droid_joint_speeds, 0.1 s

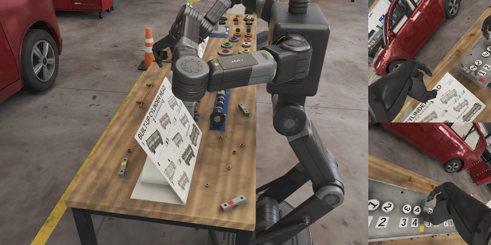R joints 104 54 -119 125 48 -74 101, 439 -242 202, 0 0 -100, 94 -34 0, 25, tips 14 20 124, 18 75 126, 7 45 62, -10 43 56, -22 42 51. L joints 89 35 -74 118 63 -88 63, 438 61 337, 0 0 -100, -96 30 0, 25, tips 14 -20 124, 21 -75 125, 6 -45 63, -10 -43 56, -22 -42 51. Torso joints 375. Base. Camera 151 1212 860, 16 -82 -55, -98 -18 -1

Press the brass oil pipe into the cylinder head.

[0.00, 0.00, 0.00, 0.00, 0.00, 0.00, 0.00, 0.69, 0.003, -0.033, 0.005, 0.003, 0.054, 0.005, 0.000, 0.000, 0.000, 0.000, 0.000, 0.000, 0.000, 0.000, 0.000, 0.00, 0.00, 0.00, 0.00, 0.00, 0.00, 0.00, 0.74, 0.000, 0.000, 0.000, 0.000, 0.000, 0.000, 0.000, 0.000, 0.000, 0.000, 0.000, 0.000, 0.000, 0.000, 0.000, 0.000, 0.000, 0.000, 0.00]
